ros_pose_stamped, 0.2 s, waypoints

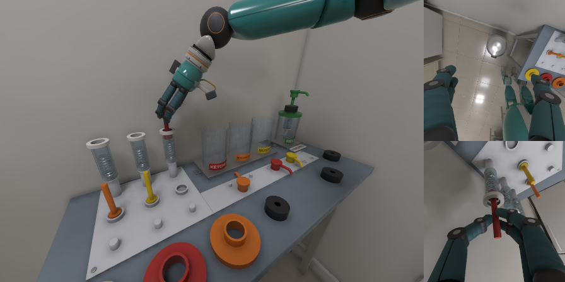R 534 -245 201, 41 40 -82, -63 77 6, 3, tips 0 -10 145, 12 11 147, -12 9 146. L 490 290 369, 0 0 -100, 0 -100 0, 126, tips 0 75 145, 12 -74 147, -12 -74 147. Base. Head -45 24. Camera 173 -65 294, 65 -64 -41, -70 -71 0
right_pose: {position: {x: 0.5336, y: -0.2452, z: 0.2009}, orientation: {x: -0.310, y: 0.901, z: 0.130, w: 0.272}}
right_gripper: {position: 0.0028}
right_thumb: {thumb_x: 0.0000, thumb_y: -0.0102, thumb_z: 0.1451}
right_index: {index_x: 0.0115, index_y: 0.0107, index_z: 0.1468}
right_middle: {middle_x: -0.0115, middle_y: 0.0087, middle_z: 0.1460}
left_pose: {position: {x: 0.4895, y: 0.2898, z: 0.3693}, orientation: {x: -1.000, y: 0.000, z: 0.000, w: 0.000}}
left_gripper: {position: 0.1261}
left_thumb: {thumb_x: 0.0000, thumb_y: 0.0751, thumb_z: 0.1454}
left_index: {index_x: 0.0115, index_y: -0.0741, index_z: 0.1465}
left_middle: {middle_x: -0.0115, middle_y: -0.0741, middle_z: 0.1465}
base: {forward: 0.0000, left: 0.0000, turn_left: 0.000}
head: {pan: -0.779, tilt: 0.418}

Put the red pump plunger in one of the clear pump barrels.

right_pose: {position: {x: 0.5336, y: -0.2452, z: 0.1949}, orientation: {x: -0.311, y: 0.901, z: 0.129, w: 0.272}}
right_gripper: {position: 0.0000}
right_thumb: {thumb_x: 0.0000, thumb_y: -0.0027, thumb_z: 0.1414}
right_index: {index_x: 0.0115, index_y: 0.0036, index_z: 0.1438}
right_middle: {middle_x: -0.0115, middle_y: 0.0050, middle_z: 0.1449}
left_pose: {position: {x: 0.4896, y: 0.2899, z: 0.3692}, orientation: {x: -1.000, y: 0.000, z: 0.000, w: 0.001}}
base: {forward: -0.0001, left: 0.0000, turn_left: 0.000}
head: {pan: -0.777, tilt: 0.419}
